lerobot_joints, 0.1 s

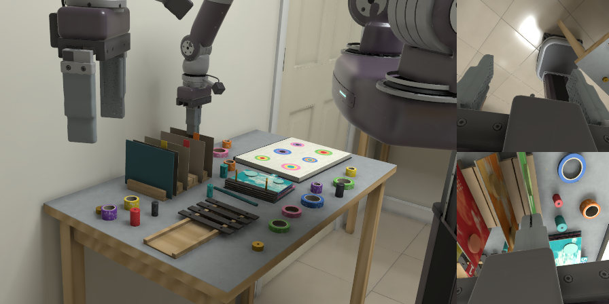R joints 30 63 13 77 0 27 -2, 462 -415 133, 0 0 -100, -46 -89 0, 1. L joints 20 38 -6 102 0 47 -20, 466 338 361, 0 0 -100, 0 -100 0, 94. Torso joints 880. Base. Camera 284 873 515, 6 -95 -32, -99 -8 6
{"right_j1.pos": 29.5, "right_j2.pos": 62.9, "right_j3.pos": 12.5, "right_j4.pos": 77.2, "right_j5.pos": 0.0, "right_j6.pos": 27.4, "right_j7.pos": -2.1, "right_grip.pos": 1, "left_j1.pos": 20.4, "left_j2.pos": 37.7, "left_j3.pos": -6.1, "left_j4.pos": 101.7, "left_j5.pos": 0.1, "left_j6.pos": 46.7, "left_j7.pos": -20.5, "left_grip.pos": 100, "t1.pos": 879.7, "forward.pos": 0.0, "left.pos": 0.0, "turn_left.pos": 0.0}

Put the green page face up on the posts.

{"right_j1.pos": 29.5, "right_j2.pos": 61.4, "right_j3.pos": 12.5, "right_j4.pos": 78.2, "right_j5.pos": 0.0, "right_j6.pos": 28.0, "right_j7.pos": -2.4, "right_grip.pos": 0, "left_j1.pos": 20.4, "left_j2.pos": 37.6, "left_j3.pos": -6.1, "left_j4.pos": 101.8, "left_j5.pos": 0.1, "left_j6.pos": 46.7, "left_j7.pos": -20.5, "left_grip.pos": 100, "t1.pos": 879.8, "forward.pos": 0.0, "left.pos": 0.0, "turn_left.pos": 0.0}
